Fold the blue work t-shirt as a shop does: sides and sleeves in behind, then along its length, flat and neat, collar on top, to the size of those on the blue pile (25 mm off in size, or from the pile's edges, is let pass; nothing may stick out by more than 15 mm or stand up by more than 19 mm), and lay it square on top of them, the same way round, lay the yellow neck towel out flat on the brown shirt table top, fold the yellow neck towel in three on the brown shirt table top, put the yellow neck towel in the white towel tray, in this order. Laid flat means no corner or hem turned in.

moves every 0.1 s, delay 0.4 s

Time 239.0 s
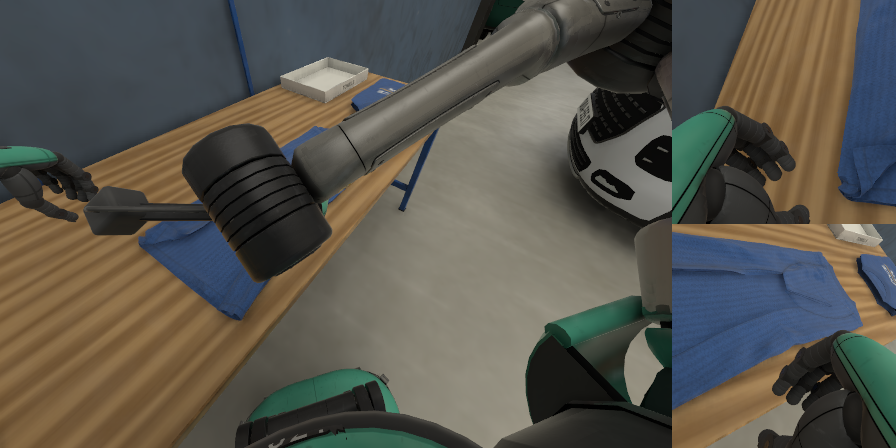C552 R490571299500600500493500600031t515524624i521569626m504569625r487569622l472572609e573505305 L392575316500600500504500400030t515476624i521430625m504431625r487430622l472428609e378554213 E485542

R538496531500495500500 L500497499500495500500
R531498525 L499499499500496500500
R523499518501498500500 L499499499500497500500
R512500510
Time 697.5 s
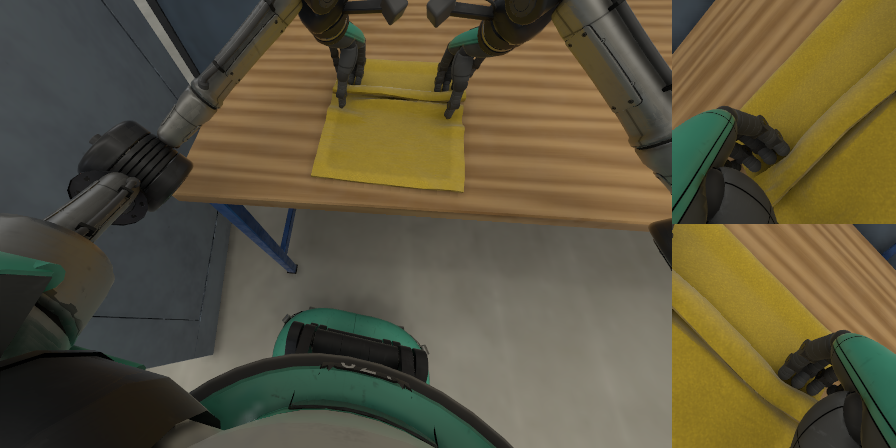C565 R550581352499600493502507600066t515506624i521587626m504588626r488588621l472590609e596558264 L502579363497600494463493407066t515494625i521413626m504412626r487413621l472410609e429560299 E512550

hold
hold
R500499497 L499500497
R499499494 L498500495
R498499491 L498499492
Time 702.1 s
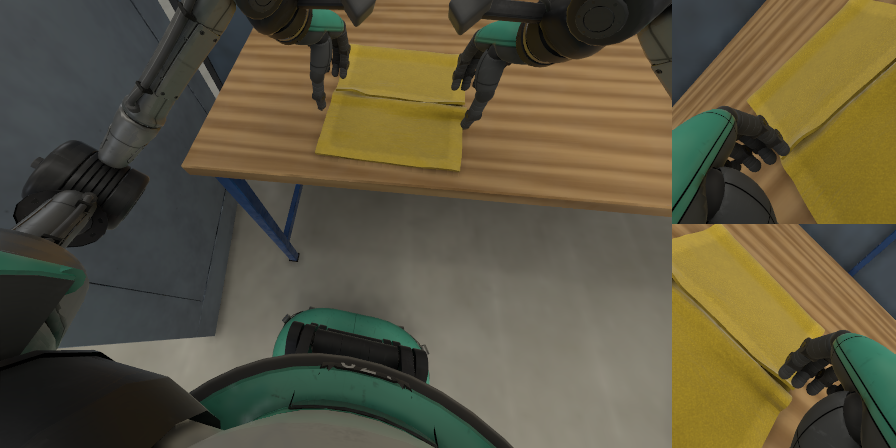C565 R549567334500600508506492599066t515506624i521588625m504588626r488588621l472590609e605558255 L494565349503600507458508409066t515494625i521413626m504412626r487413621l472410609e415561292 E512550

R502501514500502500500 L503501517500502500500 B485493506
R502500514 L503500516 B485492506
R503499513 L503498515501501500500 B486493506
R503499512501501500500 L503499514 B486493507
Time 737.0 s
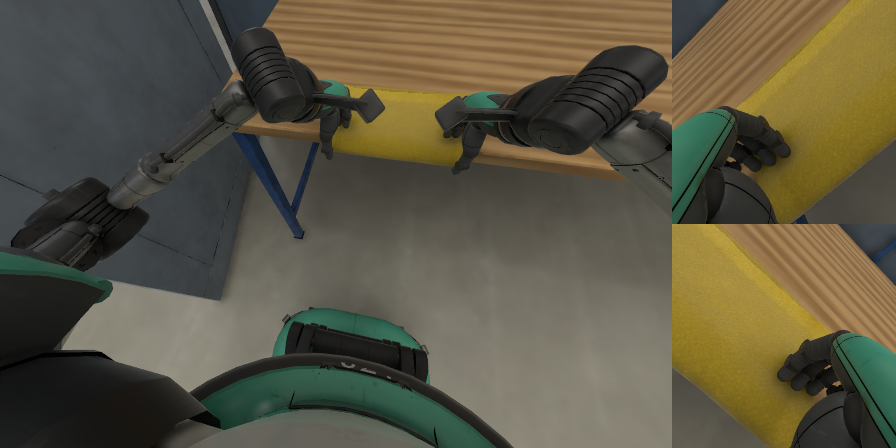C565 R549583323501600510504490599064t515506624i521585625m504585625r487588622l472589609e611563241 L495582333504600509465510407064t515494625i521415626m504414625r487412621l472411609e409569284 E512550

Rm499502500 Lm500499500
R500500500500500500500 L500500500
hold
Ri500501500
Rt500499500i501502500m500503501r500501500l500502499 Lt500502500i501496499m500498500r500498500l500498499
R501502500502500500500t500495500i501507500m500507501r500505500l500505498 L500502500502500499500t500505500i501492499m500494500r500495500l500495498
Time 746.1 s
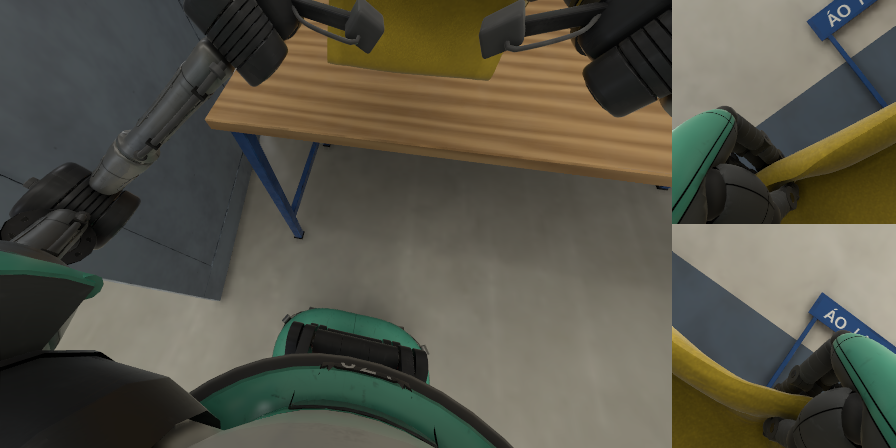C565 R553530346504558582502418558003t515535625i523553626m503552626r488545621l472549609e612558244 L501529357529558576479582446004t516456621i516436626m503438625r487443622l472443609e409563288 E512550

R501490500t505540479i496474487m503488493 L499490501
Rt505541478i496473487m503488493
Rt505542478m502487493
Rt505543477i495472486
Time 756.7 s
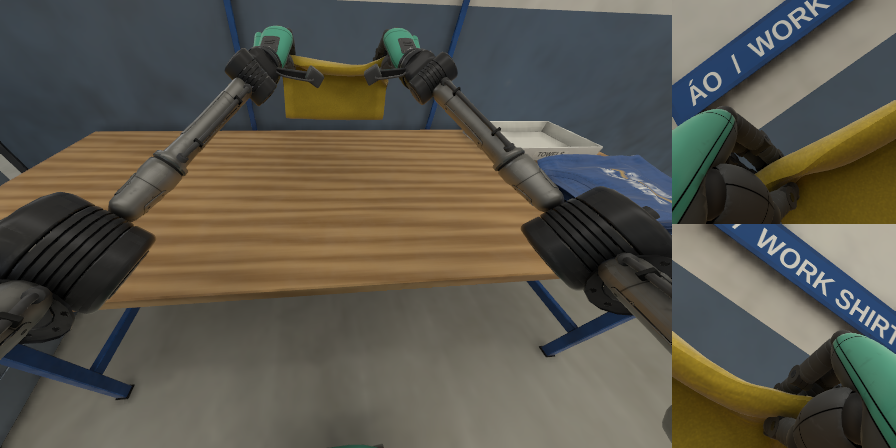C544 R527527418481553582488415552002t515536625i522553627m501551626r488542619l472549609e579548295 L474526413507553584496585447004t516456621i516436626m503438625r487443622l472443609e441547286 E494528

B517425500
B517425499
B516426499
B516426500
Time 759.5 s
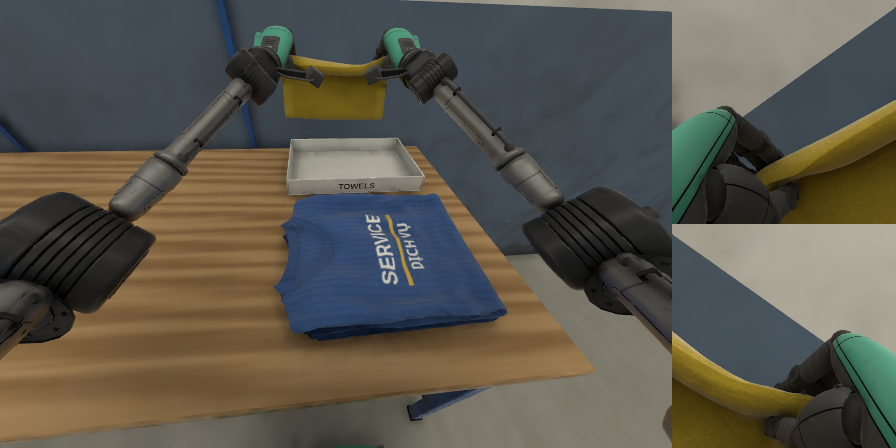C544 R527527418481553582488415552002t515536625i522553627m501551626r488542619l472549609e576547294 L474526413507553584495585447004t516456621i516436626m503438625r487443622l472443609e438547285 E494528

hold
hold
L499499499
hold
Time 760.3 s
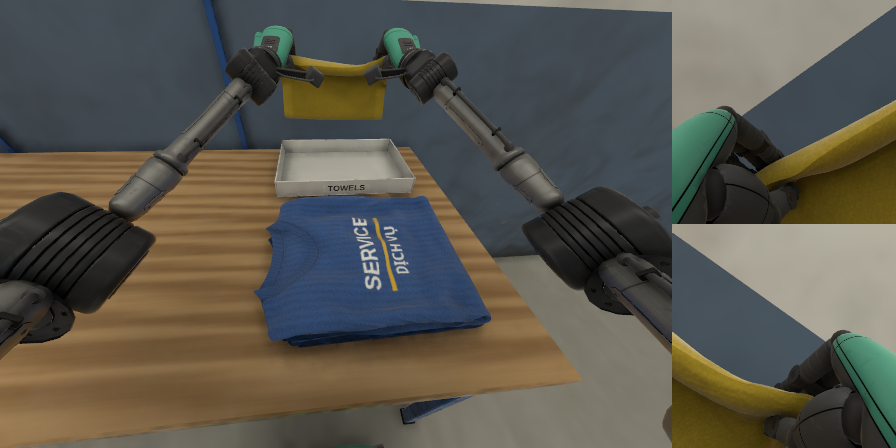C544 R527527418481553582488415552002t515536625i522553627m501551626r488542619l472549609e576548294 L474526413507553584496585447004t516456621i516436626m503438625r487443622l472443609e437547285 E494528

hold
B503498500
B510494501
B516491502
B516491501
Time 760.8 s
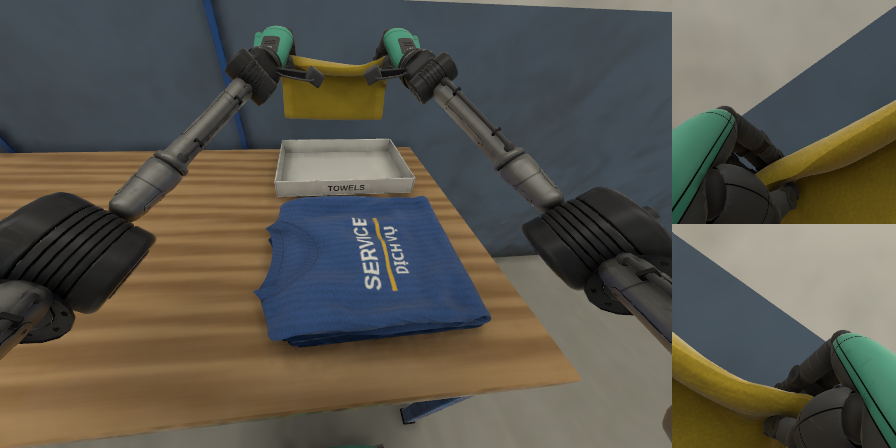C544 R527527418481553582488415552002t515536625i522553627m501551626r488542619l472549609e575548294 L474526413507553584496585447004t516456621i516436626m503438625r487443622l472443609e437547285 E494528

B511494500
hold
hold
hold
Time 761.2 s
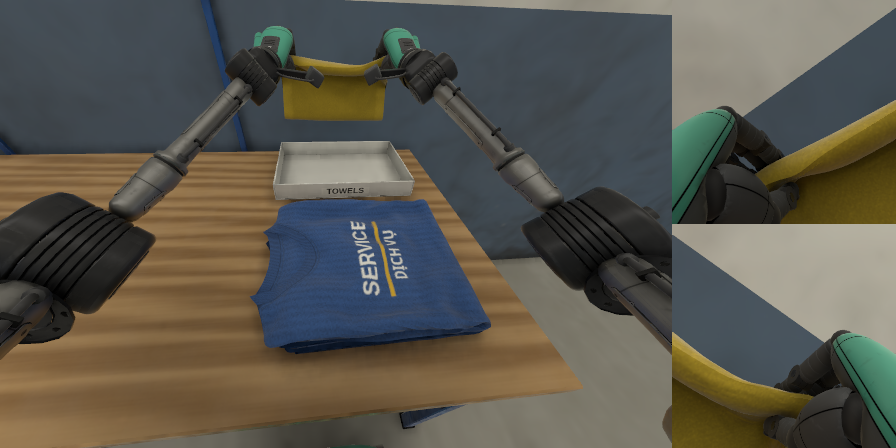C544 R527527418481553583488415552002t515536625i522553627m501551626r488542619l472549609e576548295 L474526413507553584496585447004t516456621i516436626m503438625r487443622l472443609e437547286 E494528

hold
hold
hold
hold
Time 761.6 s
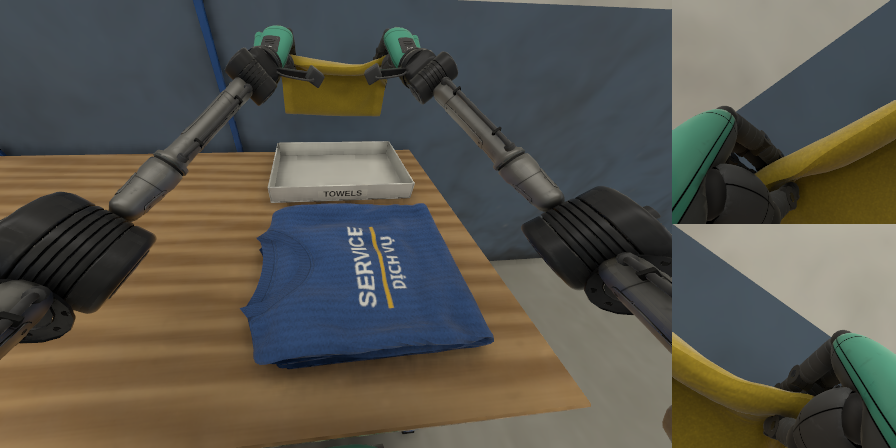C544 R527526418481553583488415552002t515536625i522553627m501551626r488542619l472549609e576547294 L474526413507553584496585447004t516456621i516436626m503438625r487443622l472443609e437547285 E494528

hold
R500499499 L500499499
hold
hold
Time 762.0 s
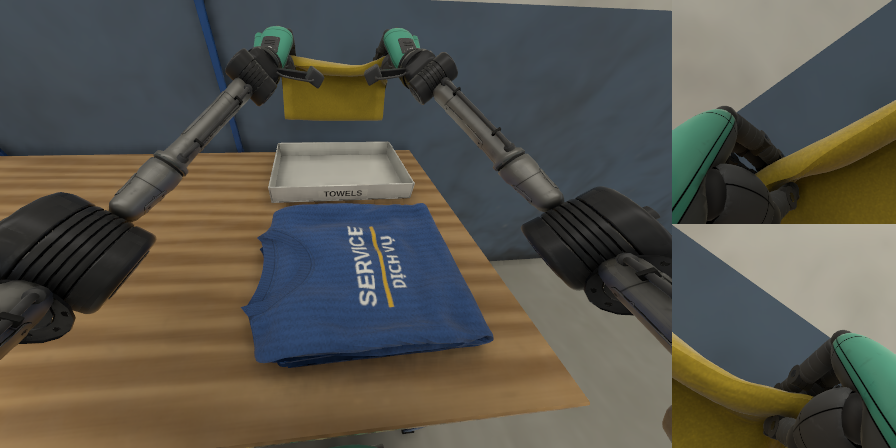C544 R527527418481553582488415552002t515536625i522553627m501551626r488542619l472549609e575547293 L474526413507553584495585447004t516456621i516436626m503438625r487443622l472443609e437547285 E494528

hold
hold
hold
hold
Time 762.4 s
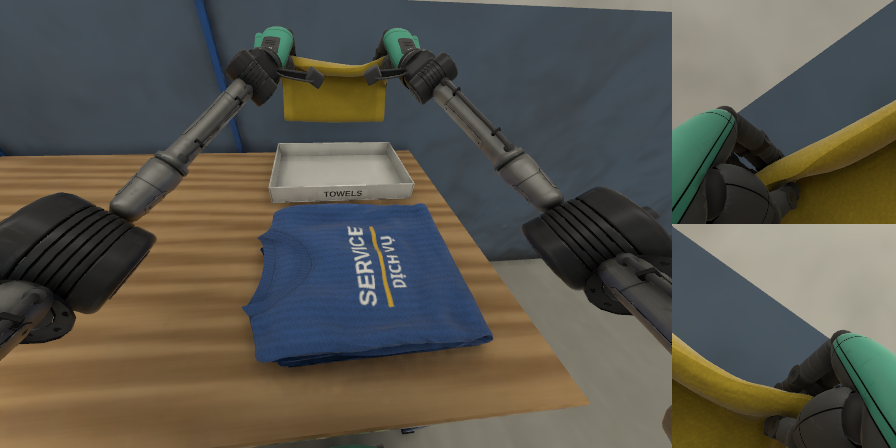C544 R527527418481553582488415552002t515536625i522553627m501551626r488542619l472549609e575548294 L474526413507553584496585447004t516456621i516436626m503438625r487443622l472443609e437547285 E494528

hold
hold
hold
hold
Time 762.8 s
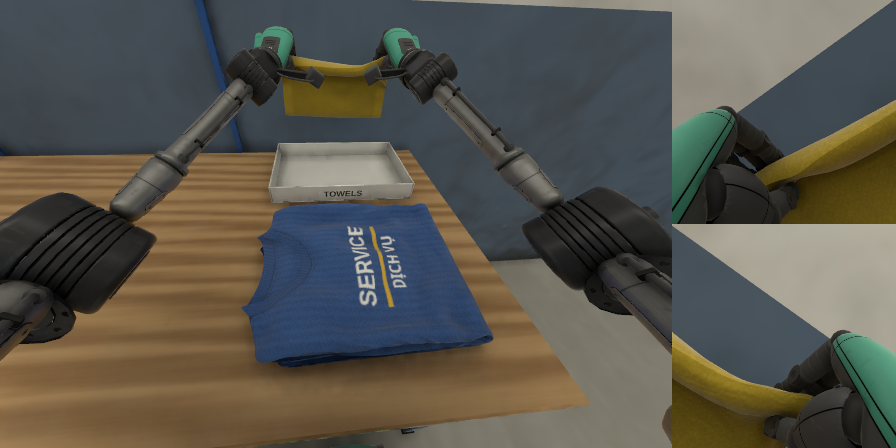C544 R527527418481553582488415552002t515536625i522553627m501551626r488542619l472549609e575548294 L474526413507553584496585447004t516456621i516436626m503438625r487443622l472443609e437547285 E494528

hold
hold
hold
hold
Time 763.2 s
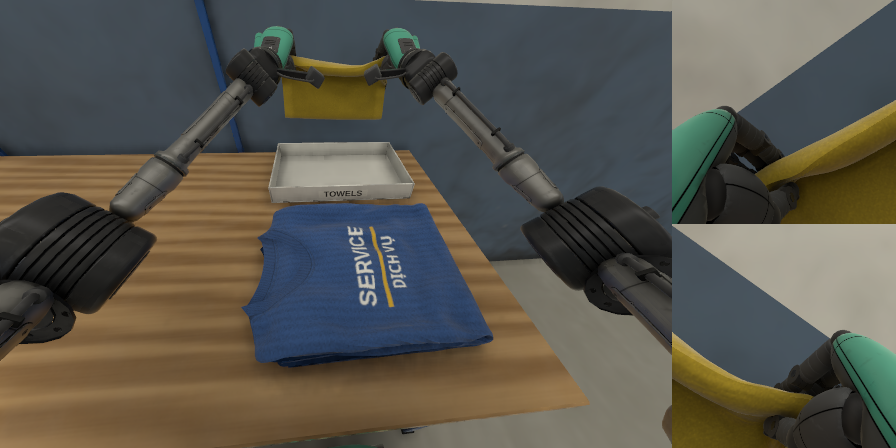C544 R527527418481553582488415552002t515536625i522553627m501551626r488542619l472549609e575548294 L474526413507553584496585447004t516456621i516436626m503438625r487443622l472443609e437547285 E494528

hold
hold
hold
hold
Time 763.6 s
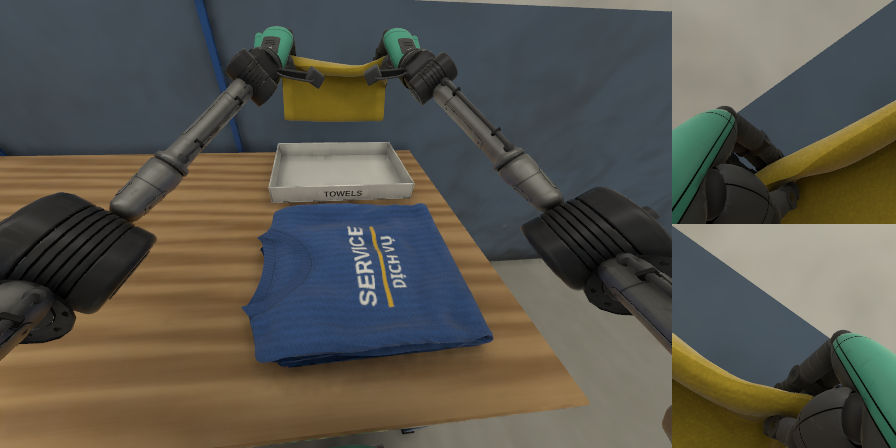C544 R527527418481553582488415552002t515536625i522553627m501551626r488542619l472549609e575548294 L474526413507553584496585447004t516456621i516436626m503438625r487443622l472443609e437547285 E494528

hold
hold
hold
hold
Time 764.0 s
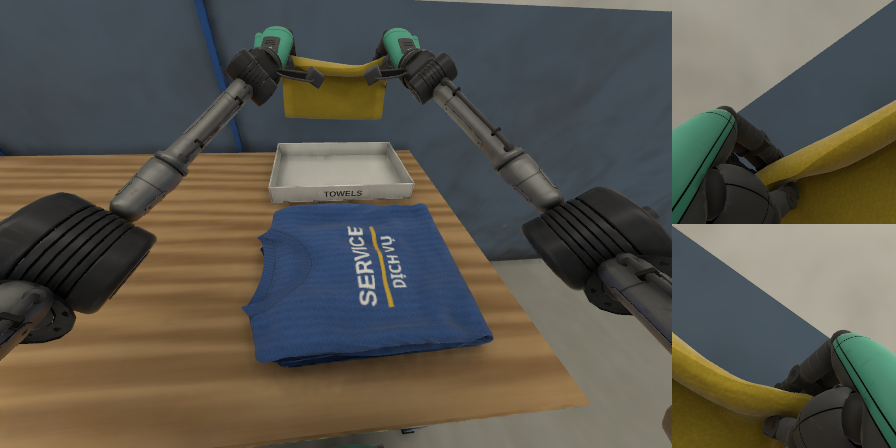C544 R527527418481553582488415552002t515536625i522553627m501551626r488542619l472549609e575548294 L474526413507553584496585447004t516456621i516436626m503438625r487443622l472443609e437547285 E494528

hold
hold
hold
hold
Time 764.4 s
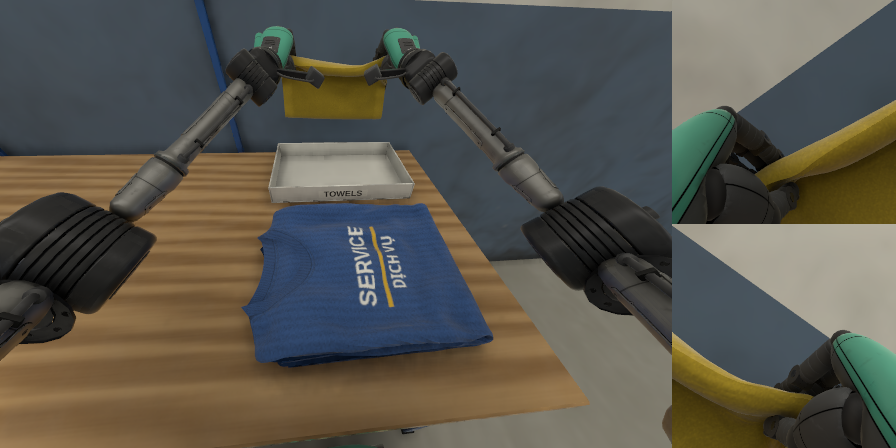C544 R527527418481553582488415552002t515536625i522553627m501551626r488542619l472549609e575548294 L474526413507553584496585447004t516456621i516436626m503438625r487443622l472443609e437547285 E494528

hold
hold
hold
hold
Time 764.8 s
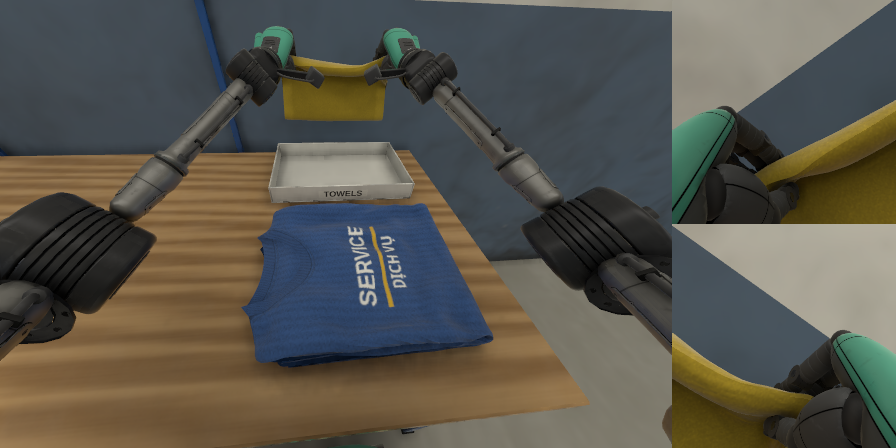C544 R527527418481553582488415552002t515536625i522553627m501551626r488542619l472549609e575548294 L474526413507553584496585447004t516456621i516436626m503438625r487443622l472443609e437547285 E494528

hold
hold
hold
hold
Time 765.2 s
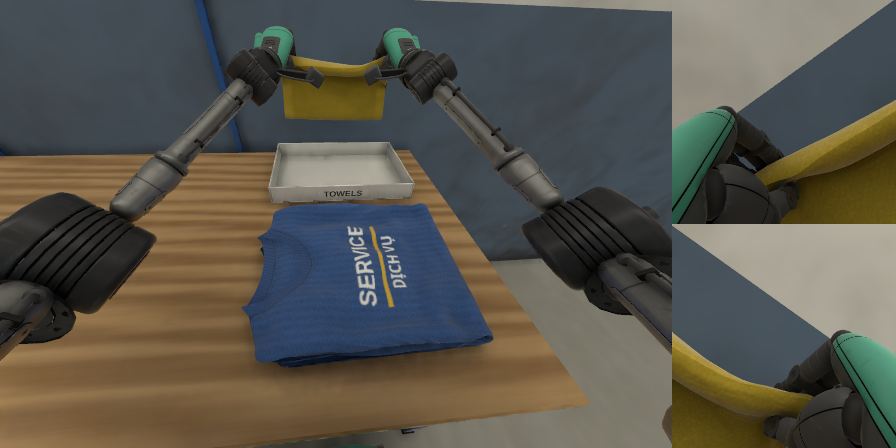C544 R527527418481553582488415552002t515536625i522553627m501551626r488542619l472549609e575548294 L474526413507553584496585447004t516456621i516436626m503438625r487443622l472443609e437547285 E494528

hold
hold
hold
hold
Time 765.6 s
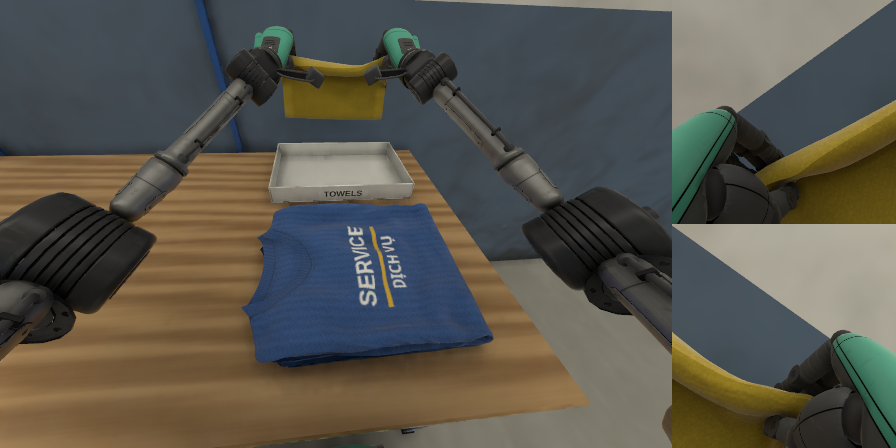C544 R527527418481553582488415552002t515536625i522553627m501551626r488542619l472549609e575548294 L474526413507553584496585447004t516456621i516436626m503438625r487443622l472443609e437547285 E494528

hold
hold
hold
hold
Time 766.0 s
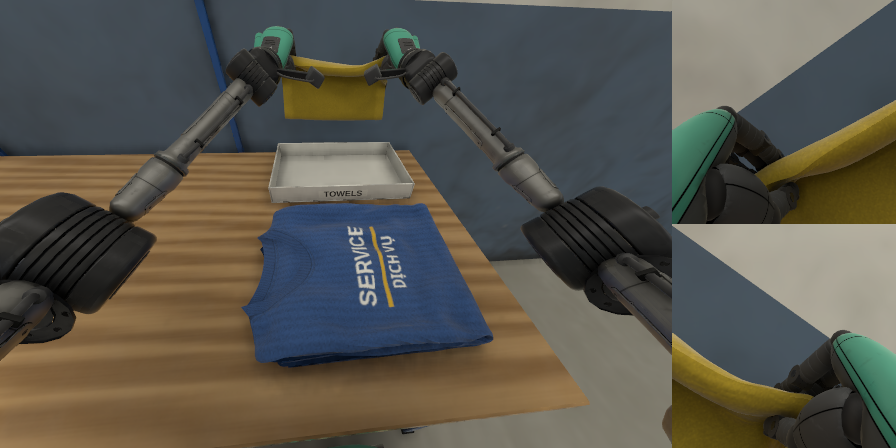C544 R527527418481553582488415552002t515536625i522553627m501551626r488542619l472549609e575548294 L474526413507553584496585447004t516456621i516436626m503438625r487443622l472443609e437547285 E494528

hold
hold
hold
hold
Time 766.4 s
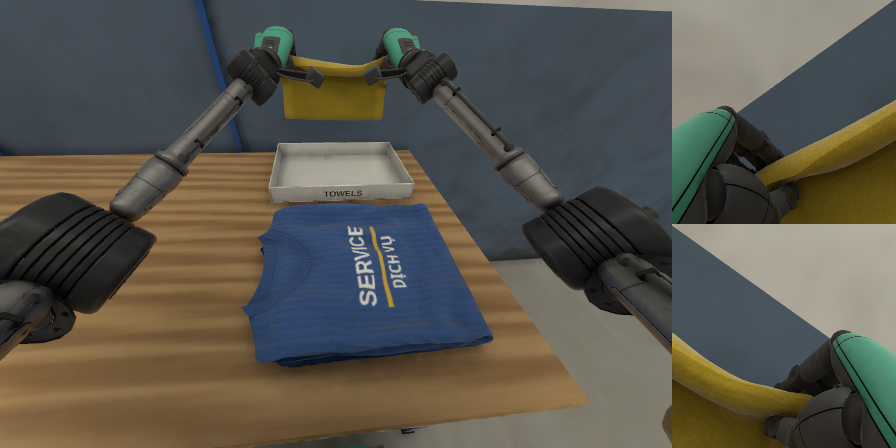C544 R527527418481553582488415552002t515536625i522553627m501551626r488542619l472549609e575548294 L474526413507553584496585447004t516456621i516436626m503438625r487443622l472443609e437547285 E494528

hold
R501503502 L500502502
R502507506 L501506505
R503512509501499500500 L502511509501499500500
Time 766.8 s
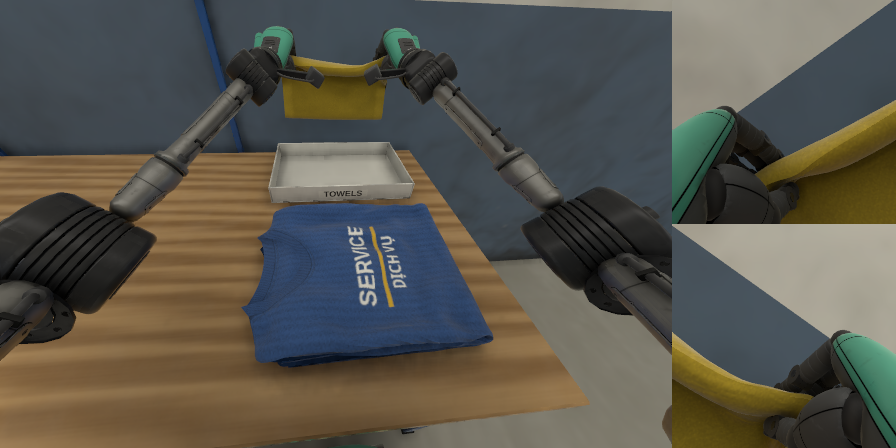C544 R527527418481553582488415552002t515536625i522553627m501551626r488542619l472549609e575548294 L474526413507553584496585447004t516456621i516436626m503438625r487443622l472443609e437547285 E494528

R504515511 L503515511
R504519511501499500500 L503519511501499500500
R503521510 L502520509502499500500
R502523507501500500500 L501523506e512502500
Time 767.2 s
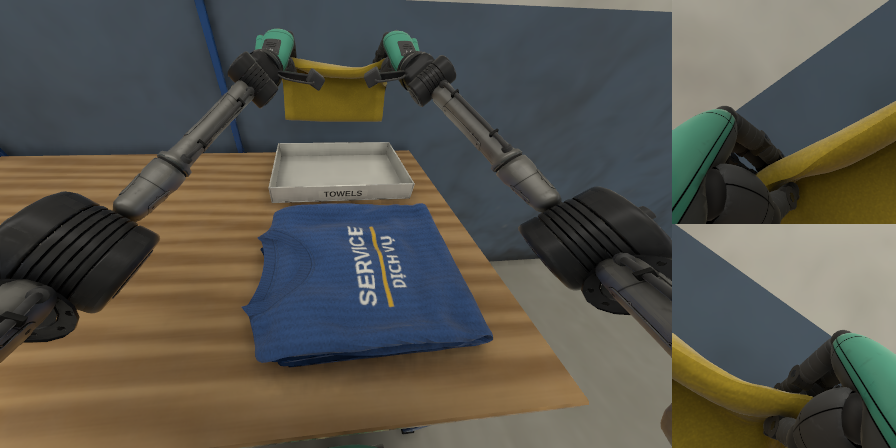C544 R527529420480553582488415552002t515536625i522554627m501551626r488542619l472549609e574548294 L474528415507553584496585447004t516456621i516436626m503438625r487443622l472443609e440547285 E494528

R500524505 L500524504e507502500
R500524503 L499523503e506502499
R500524502 L500525502e507503499
R501525501 L500525501e506503499
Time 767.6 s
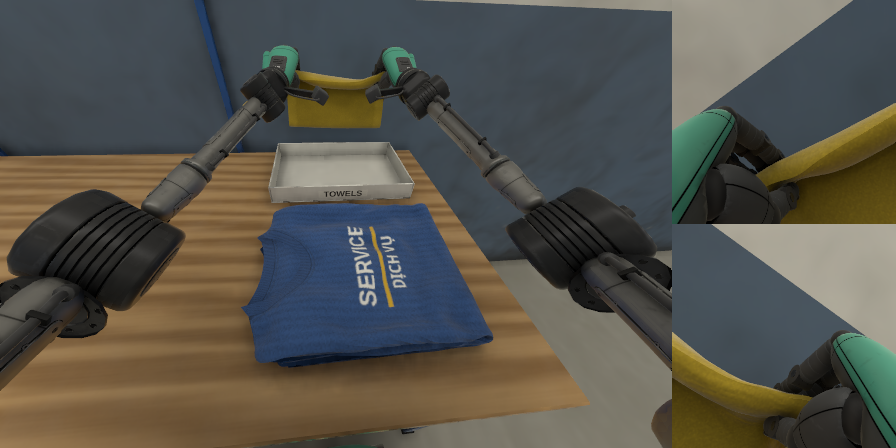C544 R528538425479552583487415551002t515536625i522554627m501551626r488542619l472549609e569550295 L475537419506552585496586449004t516456621i516436626m503438626r487443622l472443609e447547286 E494528

R500525501 L499525500499500500500e505502499
R500525499498500499500 L500524499497500500500e502504499
R500522497496500499500 L500522497496500500500e497507499
R502517494494500498500 L499517494495499500500
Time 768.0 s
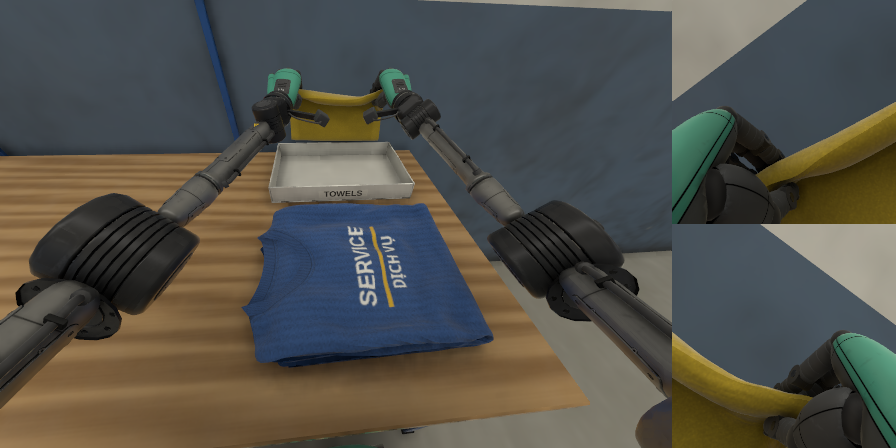C544 R528548426479552583487414550002t515536625i522554627m501551626r488542619l472549609e566555294 L475547420506551586496586449004t516456621i516436626m503438626r487443622l472443609e450548285 E494528

R501510491493500498500 L500510491493499500500
R501508488493500498500 L500508489492500500500
R502509485491500498500 L501509485491500501500
R502510481489500498500 L502511481489500501500
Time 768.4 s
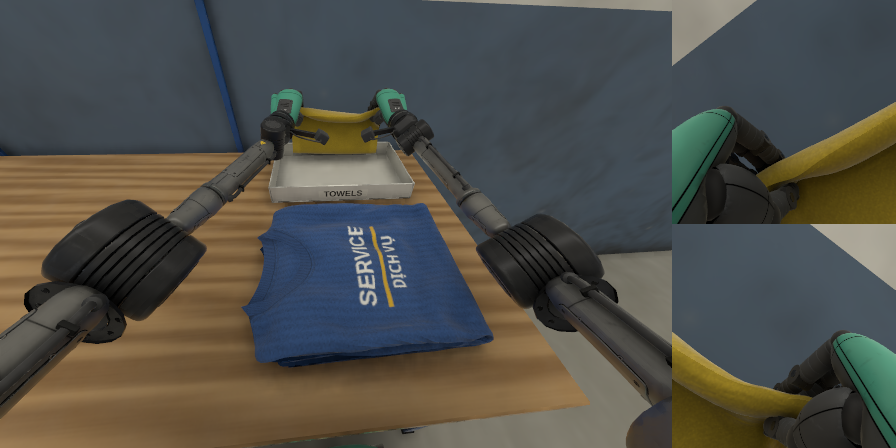C544 R528559425480555581487417554002t515536625i522554627m501551626r488542619l472549609e566558293 L475558420506555583496583445004t516456621i516436626m503438625r487443622l472443609e449551285 E494528

R503509479489500497500 L502511479489500501500t505469482
R502508480491500497500 L502508481490500501500m502514494
R501506485493500498500 L501506485492500500500
R501505489494500499500 L500504489495500500500i504526489
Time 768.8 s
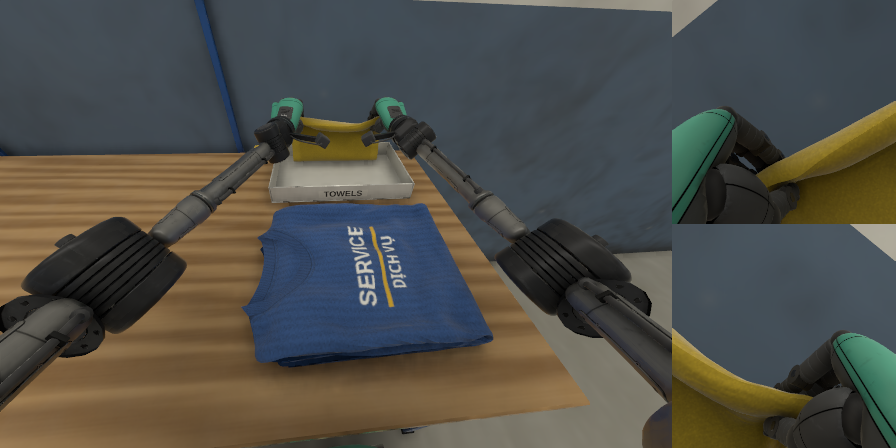C544 R529564420482565574484424563002t515535625i522553627m501551626r488542619l472549609e576558291 L476562414505565576496576435004t516457621i516437626m503438625r487443622l472443609e439555283 E494528

R501502494 L500502494497500500500
L500500498
hold
R500499499
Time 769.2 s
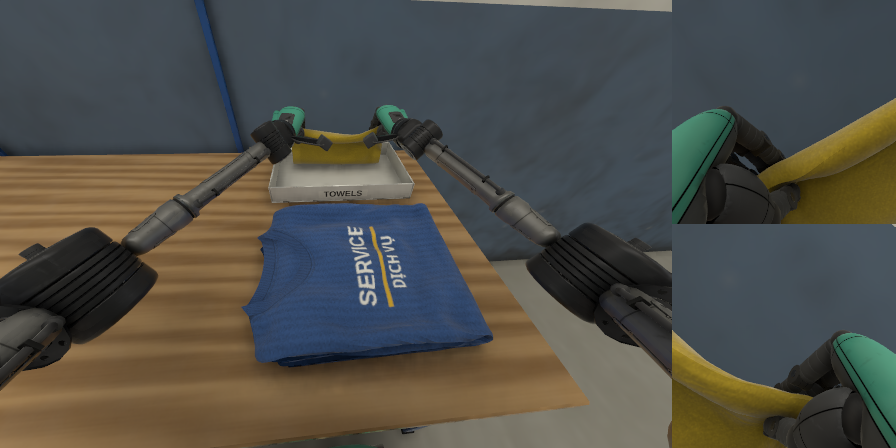C544 R530568412484574566482433572002t515535625i522553627m501551626r488542619l472549609e582557289 L477567407505574567495567426004t516457621i516437626m504438625r487443622l472443609e432557282 E494528

hold
hold
hold
R500499499 L500499499
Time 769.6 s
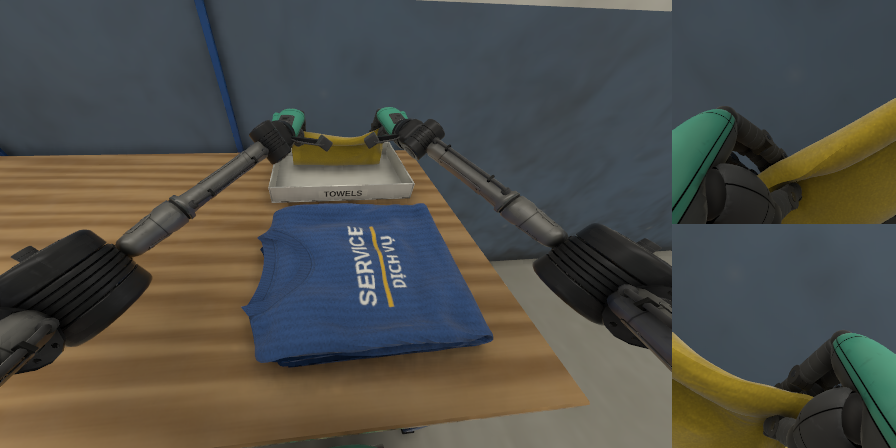C544 R530568411484575564482434573002t515535625i522553627m501551626r488542619l472549609e583557289 L477567406505575566495566425004t517457622i518437626m505438626r487443622l472443609e432557282 E494528

hold
L500499499
R500499499
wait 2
R501501497498500499500e504495500 L500501497499500500500
R501503495497500499500 L500504494498500500500
R501505492496500499500 L501506492496500500500
R501509489495500499500 L501508490495500501500
R501510488494499499500 L501510488494500501500
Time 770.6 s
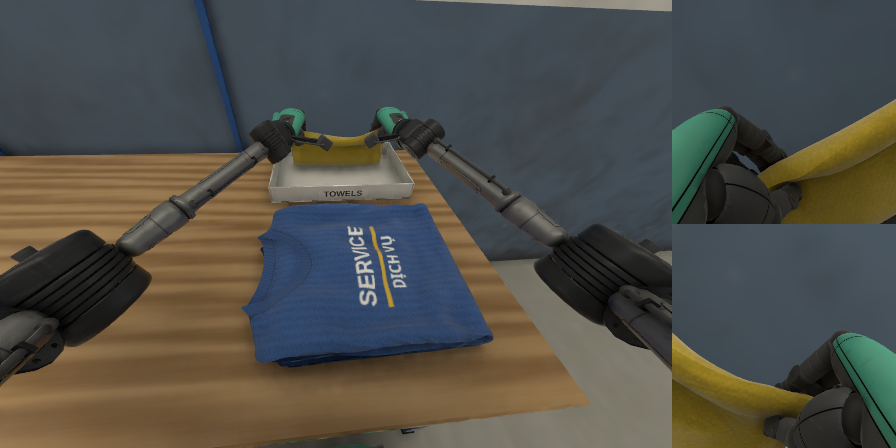C544 R530568411484575564482434573002t515535625i522553627m501551626r488542619l472549609e584557288 L477567405505575565495566425004t517457622i518437626m505438626r487443622l472443609e432557282 E494528

R501511487493499498500 L501511487493500500500
R501511487493500498500 L502511487493500500500
R501512487493500498500 L501512487493500501500
R501512487493500498500 L501512487493500501500
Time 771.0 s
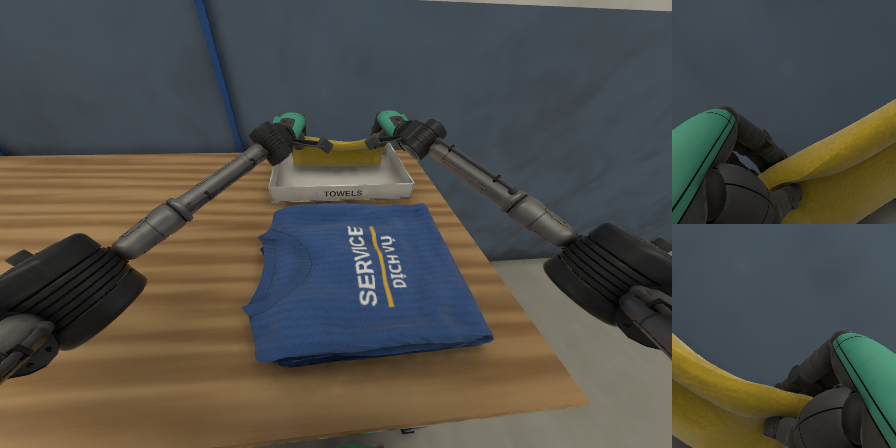C544 R530571407485579559481439577002t515535625i522553626m501551626r488542619l472549609e587556287 L477570402504579561494561421004t517457622i518437626m505438625r487443622l472443609e429559281 E494528

R502512487493500498500 L501512487493500500500r501502500
R501513487493500499500 L501512487493500500500
R501513488494500499500 L501512488493500501500
R501513490494500498500 L501513490494500501500
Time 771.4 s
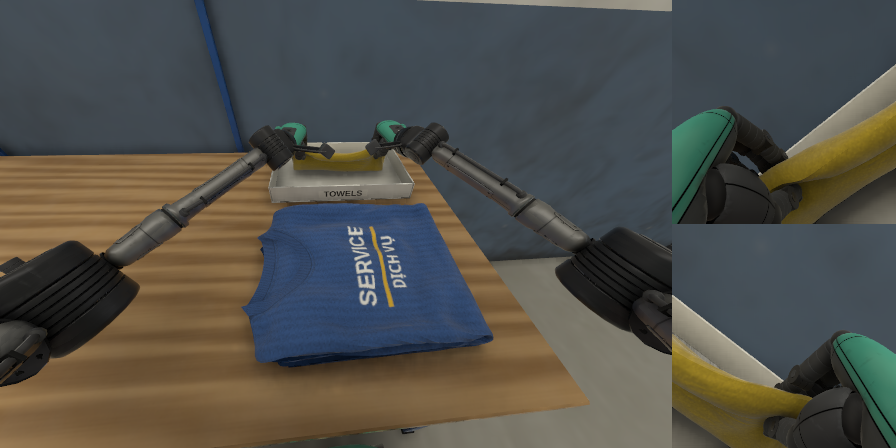C544 R531577401488585551479448583002t515535625i522553626m501551626r488542619l472549609e589556286 L478576396503585552494553415005t517458622i518438625m505439625r487443622l472443609e427560279 E494528

R501512492495500498500 L501512492495500500500r500502499
R500509493496500499500 L500510494496500500500l500501500
R500507495 L500506495497500500500
L500503497t503466480
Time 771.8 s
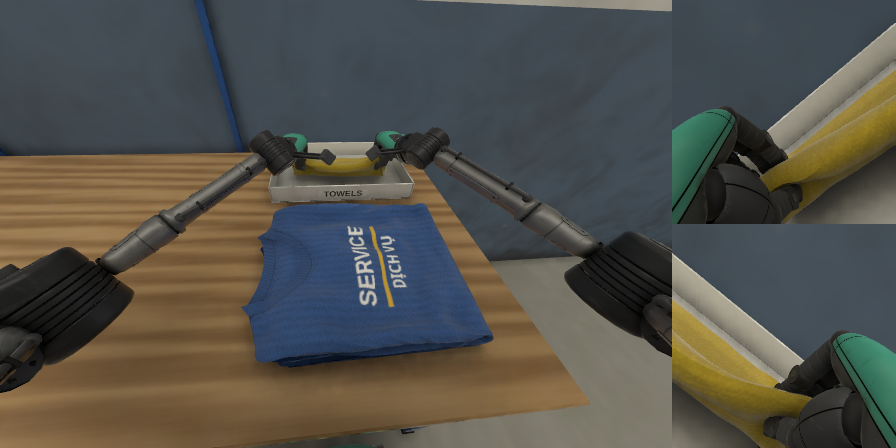C544 R532583396489590543478456587002t515535625i522553626m501551625r488542619l472549609e591557285 L479582390503590544494544410005t518458622i518438625m505439625r488444622l472443609e426562279 E494528

R501500499
hold
hold
R501501498 L501500498501500500500
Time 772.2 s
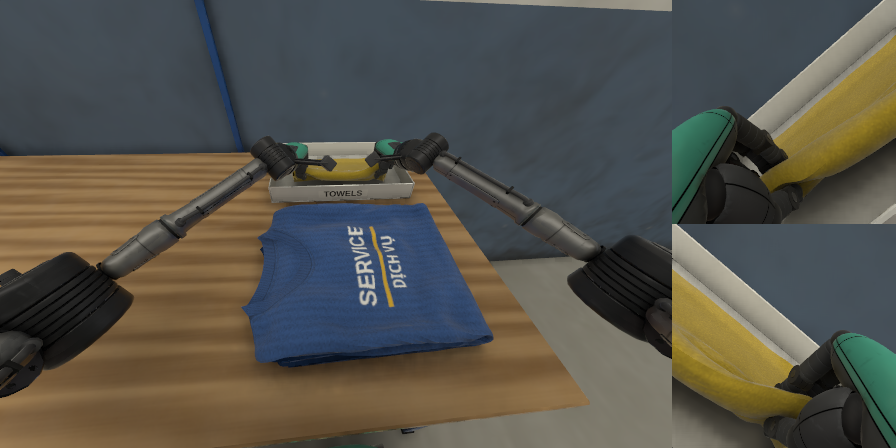C544 R532587393490592539478460589002t515535625i522553626m501551625r488542619l472549609e592558284 L479586388503592539494540408005t518458622i518438625m505439625r487444622l472444609e426563278 E494528

R501501496501500500500 L501501495502500500500
R501501495502500500500 L500502494502500500500
R500501495502500501500e506500496 L500502495502500500500
R500501497
R500500499501500500500 L500500499
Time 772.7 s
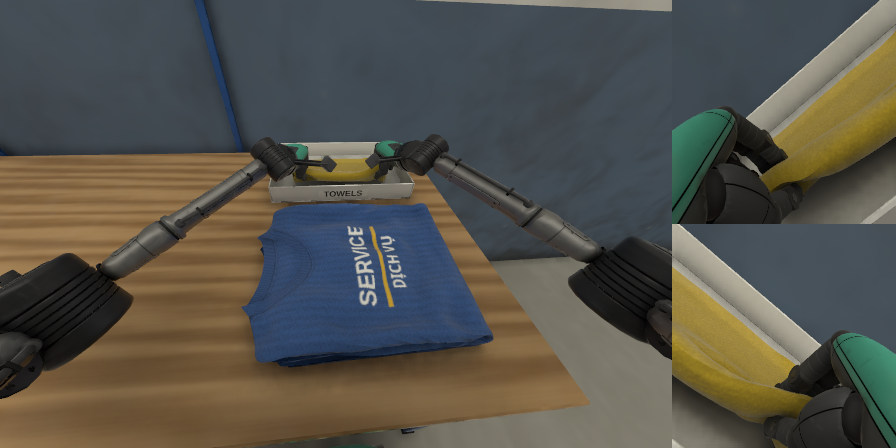C544 R532587393490592539478460589002t515535625i522553626m501551625r488542619l472549609e593558283 L479586387503591540493540409005t518458622i518438625m505439625r487444622l472444609e425563277 E494528

hold
hold
hold
hold
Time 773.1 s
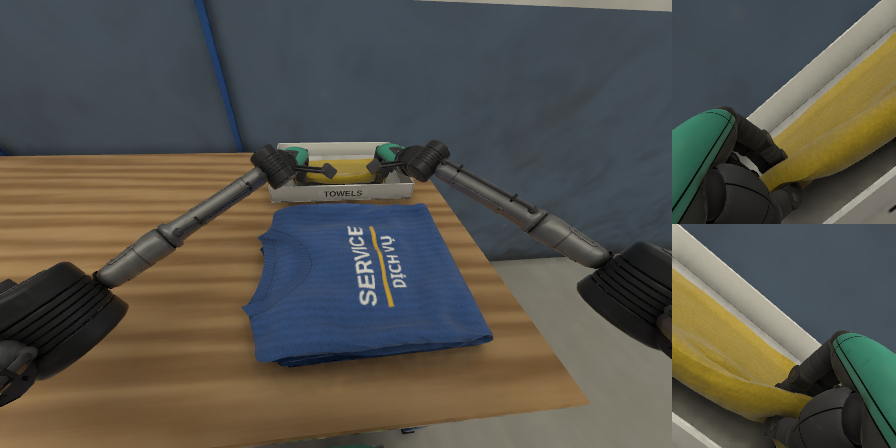C544 R532587391489591541478458588002t515535625i522553626m501551625r488542619l472549609e594558282 L479586386503590543493543410005t518458622i518438625m505439625r487444622l472444609e424565276 E494528

hold
L500501500
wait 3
R501500499t505540478i496476488m503490494r500503501l499502500 L499500499t502471484i502522491m500511495r500500499l500498500
R501499499t502520491i498493496m502502498r499512502l498510501 L500499498t500490495i502509496m499501498r500492500l499491501
R500498499499500500500t500493499i499515500m501518501r499524503l498523501 L500499499499500500500t497514502i502492500m499490500r500483500l499483501
R499498500498500499500t500483500i499520500m502521500r498527502l500522500 L500498500498500500500t496523502i500487500m499486500r501487500l500483500
R499498500497500499500t501479500i499520499m502520499r500518500 L501497500497500500500t496525502i500486500m500487500r501489499l501490499
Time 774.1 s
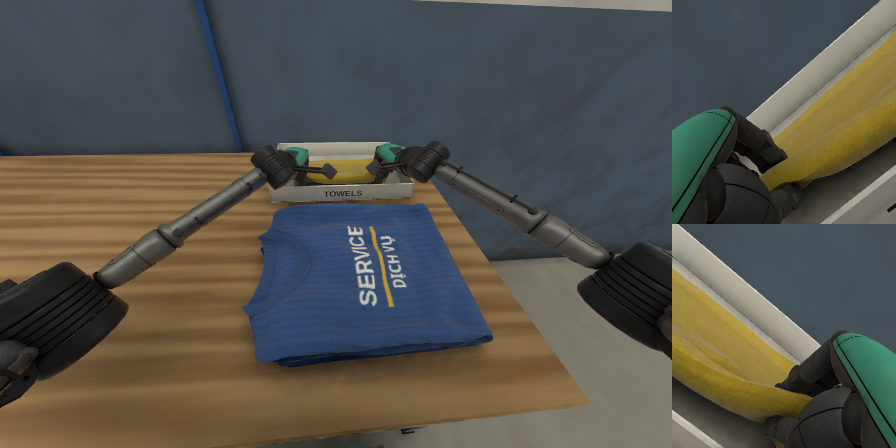C544 R532587391490590541478457588002t515535625i522553626m501551625r488542619l472549609e594558282 L479587386503590543493543410005t518458622i518438625m505439625r487444622l472444609e424565276 E494528

R499498499t500485500i500514498m502511499r501510499l501508499 L501497499i500491500m500493500r500494500l501493499
R500497498498500500500t500495500i500505499m501504500r501506499l501506499 L501497499498500500500t499505500i500498500m500498500e500494503
R500496497498500499500 L501496498498500500500t500499500m500501500
R500495496497500499500t500502500i500499500r500503500 L501495497497500500500r500499500
